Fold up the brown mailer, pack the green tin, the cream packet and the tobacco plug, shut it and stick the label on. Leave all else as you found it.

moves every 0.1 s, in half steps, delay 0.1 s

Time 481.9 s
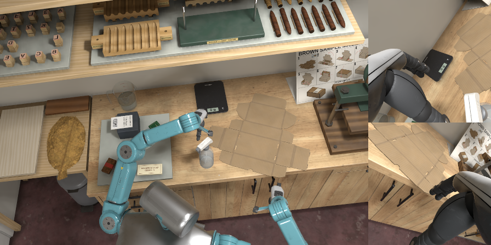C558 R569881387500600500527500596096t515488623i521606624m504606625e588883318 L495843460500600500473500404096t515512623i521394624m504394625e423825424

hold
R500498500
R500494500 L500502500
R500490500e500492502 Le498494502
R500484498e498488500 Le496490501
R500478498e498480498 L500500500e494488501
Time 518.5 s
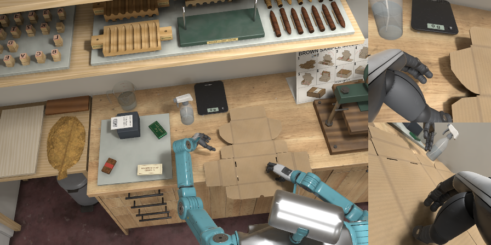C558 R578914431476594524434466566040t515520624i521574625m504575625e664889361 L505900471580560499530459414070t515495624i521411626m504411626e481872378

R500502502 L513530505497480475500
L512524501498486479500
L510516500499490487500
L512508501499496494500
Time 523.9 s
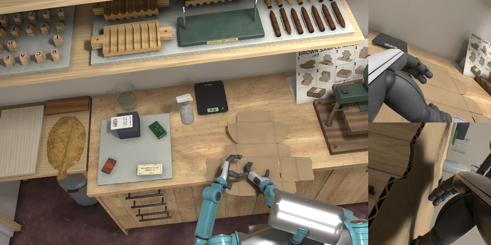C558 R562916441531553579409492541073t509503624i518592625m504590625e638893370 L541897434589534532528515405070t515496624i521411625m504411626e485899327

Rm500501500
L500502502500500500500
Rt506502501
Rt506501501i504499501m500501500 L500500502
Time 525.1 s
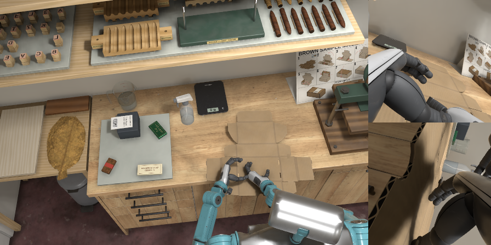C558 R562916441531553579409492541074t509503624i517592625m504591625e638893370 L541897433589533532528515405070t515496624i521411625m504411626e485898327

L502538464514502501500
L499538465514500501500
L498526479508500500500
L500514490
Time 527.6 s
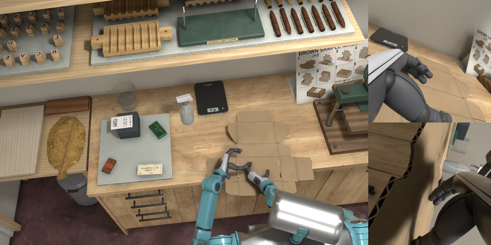C558 R562916441531553579409492541074t509503624i517592625m504591625e638893370 L541892449589537525528498404070t515496624i521411625m504411626e490897346

L496502577465500501500
L497508563469500500500
L497510544475498501500
L496508528484498501500
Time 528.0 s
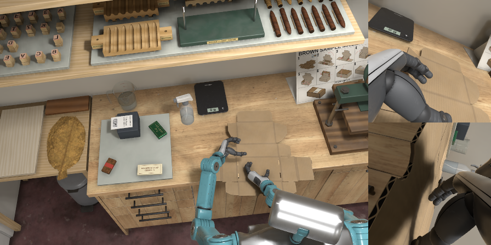C558 R562916441531553579409492541074t509503624i517592625m504591625e638893370 L540893462589542515527476407070t515496624i521411625m504411626e492889363

L497506514
hold
hold
hold
L489502504498500500500
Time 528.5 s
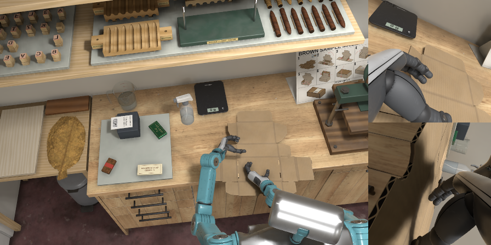C558 R562916441531553579409492541074t509503624i517592625m504591625e638893370 L540894463589542515528473408070t515496624i521411625m504411626e492888364

L474502505496502501500
L450500506492502500500
L431500508488502499500
L416502509484502501500
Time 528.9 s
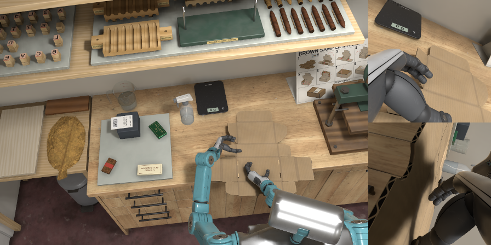C558 R562916441531553579409492541074t509503624i517592625m504591625e638893370 L531894464590543511527468409070t515496624i521411625m504411626e487886366

L413504506484504501500
L422520492482504500500
L435538478482502500500
L453550470484502501500
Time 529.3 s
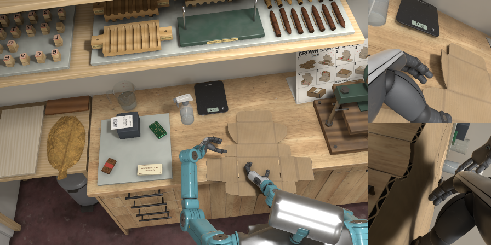C558 R562916441531553579409492541074t509503624i517592625m504591625e638893370 L515898462590544504525457413070t515496624i521411625m504411626e480881368

L470556469487502501500
L486552479492502500500
L494542489
L499526485
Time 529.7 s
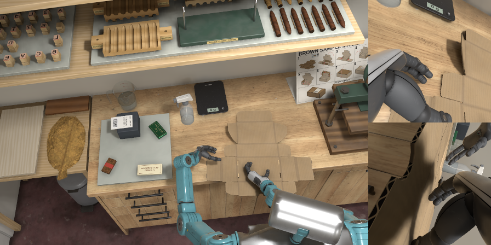C558 R562916441531553579409492541074t509503624i517592625m504591625e638893370 L511908457590544500524452416070t515496624i521411625m504411626e479883364

L499510477
L495502474
L493502474m500499499
L493502476
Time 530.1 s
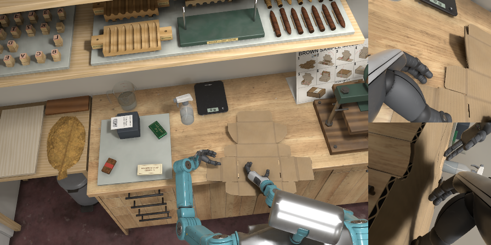C558 R562916441531553579409492541074t509503624i517592625m504591625e638893371 L510909452589545500524452416070t515496624i521411625m504410626e477885359

L492502478
L494504482m499502500
L496504489m498504500
L497506493
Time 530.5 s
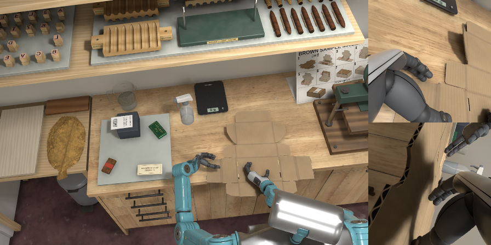C558 R562916440530554579409492540074t509503624i518592625m504591625e638893370 L509909448590544500524452415072t515496624i521411625m506407625e475887355

L498506498m497506500
Rt506502501i503498500 Lm497507500
hold
Lm497507500
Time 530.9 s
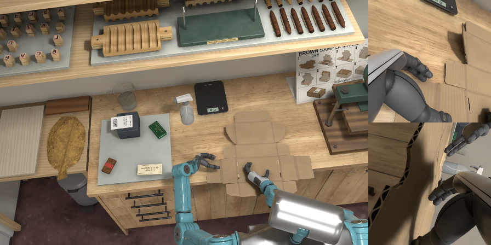C558 R562916440530554579409492540074t509503624i518592625m504591625e638893370 L509909448590544500524453415071t515495624i521411625m505408625e475887355

L500504500m497507499
L501502506m497507499
L501498515m497507499
L501494525m498507500
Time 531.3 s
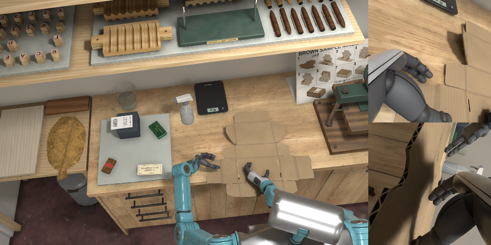C558 R562916440530554579408492540074t509503624i518592625m504591625e638893370 L509909449590544500524452416069t515495624i521411625m503412625e476886357

R506512501 L500498529
R506504501 L500506527m501498500
R504500501t506502500 L499510514m502495500
Rt505502500m500499500 L499506496
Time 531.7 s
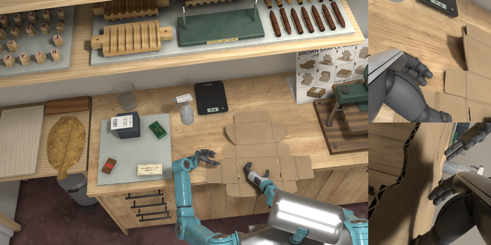C558 R562915440530554578409493540073t511504625i519593625m504591625e638893371 L509909454590544499523451416068t515495624i521411625m503414625e477884361

L498502481m501496500
R502504500t503501500 L495502476
Rt503500500m500501500 L494502478m500498501
Rt503499500i501498500 L494502478
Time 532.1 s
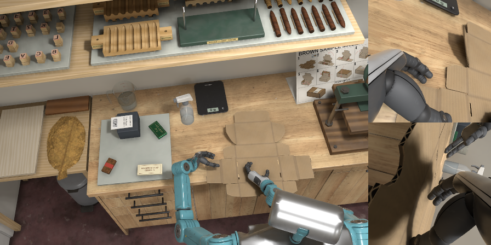C558 R562915440531554578409493540072t512504624i520592625m504590625e638893371 L508909450589545500524452416070t515495624i521411625m505411625e476886357

L496502483
L497502487
hold
L499504496
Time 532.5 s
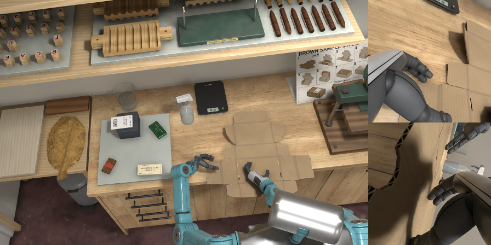C558 R562915440531554578409493540073t513504624i520591625m504591625e638893371 L507909447590545500524452416070t515495624i521411625m505409626e475887354

Rt502499500i501500500
Lm498501499
L500502500
hold
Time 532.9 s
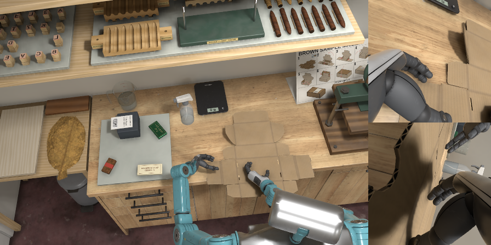C558 R562915440531554578409493540073t513503624i520591625m504591625e638893371 L507909447590545500524452416070t515495624i521411625m505410625e474887354

L501502496m498501500
L500504492
L501504486
L502504482
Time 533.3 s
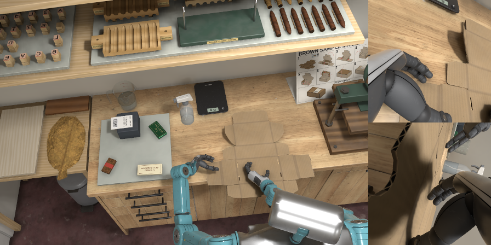C558 R562915440531554578409493540074t513503624i520591625m504591625e638893371 L507909446589545500524452415070t515495624i521411625m504410625e474887352

L501504484
L501504488m498501501
hold
hold
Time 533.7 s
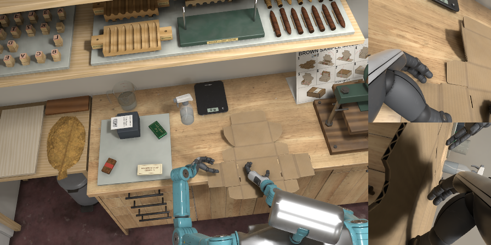C558 R562915440531554578409493540074t513502624i520591625m504591625e638893371 L507909443589545500524453415070t515495624i521411625m504410625e473888350

Lm498502500
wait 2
L500496500
L499486506498498500500
R502498498 L498474520498496500500
R503490497498500500500i501499501m500499500 L496468536500494500500m501500500
